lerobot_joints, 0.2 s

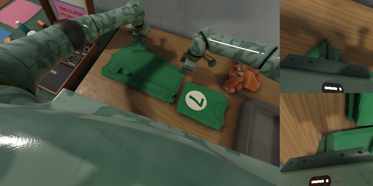R joints 83 16 -105 71 -122 80 -51, 532 -92 17, 1 -1 -100, -100 5 -1, 5. L joints 67 22 -69 57 75 -78 53, 653 208 29, 32 -1 -95, -5 -100 0, 3. Torso joints 324. Base. Head 20 69. Camera 125 19 553, 34 13 -93, 34 -94 0
{"right_j1.pos": 83.0, "right_j2.pos": 15.8, "right_j3.pos": -105.0, "right_j4.pos": 70.5, "right_j5.pos": -121.6, "right_j6.pos": 80.1, "right_j7.pos": -51.2, "right_grip.pos": 4, "left_j1.pos": 67.4, "left_j2.pos": 22.5, "left_j3.pos": -69.1, "left_j4.pos": 56.9, "left_j5.pos": 74.6, "left_j6.pos": -77.5, "left_j7.pos": 53.1, "left_grip.pos": 3, "t1.pos": 323.6, "forward.pos": 0.0, "left.pos": 0.0, "turn_left.pos": 0.0, "pan.pos": 20.1, "tilt.pos": 68.7}

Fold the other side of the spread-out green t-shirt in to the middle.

{"right_j1.pos": 83.7, "right_j2.pos": 16.4, "right_j3.pos": -105.1, "right_j4.pos": 72.7, "right_j5.pos": -122.7, "right_j6.pos": 80.1, "right_j7.pos": -49.2, "right_grip.pos": 4, "left_j1.pos": 67.0, "left_j2.pos": 27.0, "left_j3.pos": -68.9, "left_j4.pos": 66.3, "left_j5.pos": 74.2, "left_j6.pos": -80.2, "left_j7.pos": 58.5, "left_grip.pos": 1, "t1.pos": 323.8, "forward.pos": 0.0, "left.pos": 0.0, "turn_left.pos": 0.0, "pan.pos": 20.1, "tilt.pos": 68.7}
